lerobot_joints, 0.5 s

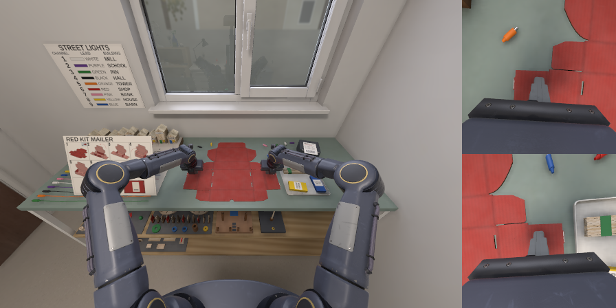R joints 18 56 32 72 -65 48 35, 672 -213 758, 38 0 -92, 0 -100 -1, 0. L joints 17 58 34 72 -67 49 36, 675 202 758, 39 0 -92, -1 -100 0, 0. Torso joints 389. Base. Head 0 40. Camera 59 -1 1412, 76 0 -65, 0 -100 0
{"right_j1.pos": 17.9, "right_j2.pos": 56.4, "right_j3.pos": 32.1, "right_j4.pos": 72.5, "right_j5.pos": -65.2, "right_j6.pos": 47.6, "right_j7.pos": 35.1, "right_grip.pos": 0, "left_j1.pos": 17.4, "left_j2.pos": 57.6, "left_j3.pos": 33.7, "left_j4.pos": 72.0, "left_j5.pos": -67.4, "left_j6.pos": 48.8, "left_j7.pos": 36.2, "left_grip.pos": 0, "t1.pos": 388.7, "forward.pos": 0.0, "left.pos": 0.0, "turn_left.pos": 0.0, "pan.pos": -0.1, "tilt.pos": 40.1}

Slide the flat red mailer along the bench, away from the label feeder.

{"right_j1.pos": 19.7, "right_j2.pos": 46.8, "right_j3.pos": 29.2, "right_j4.pos": 92.6, "right_j5.pos": -69.6, "right_j6.pos": 40.7, "right_j7.pos": 47.4, "right_grip.pos": 1, "left_j1.pos": 21.4, "left_j2.pos": 47.6, "left_j3.pos": 31.9, "left_j4.pos": 92.3, "left_j5.pos": -71.9, "left_j6.pos": 42.2, "left_j7.pos": 47.6, "left_grip.pos": 0, "t1.pos": 387.3, "forward.pos": -0.2, "left.pos": 0.1, "turn_left.pos": 0.0, "pan.pos": -0.1, "tilt.pos": 40.1}
